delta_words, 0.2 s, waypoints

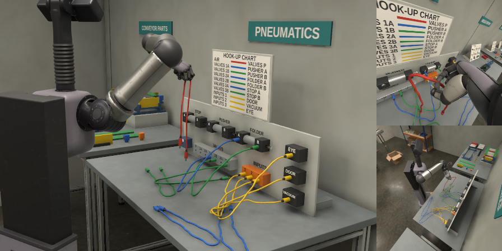R -4 216 1675, 24 87 44, 87 0 -49, 0, tips 15 31 90, 16 44 92, 6 38 52, -9 36 47. Base. Camera 1488, 0 23 97, 100 -1 0

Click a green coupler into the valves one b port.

R right 0 open 1t504524483i506478480m500500500r500500500 B500500500
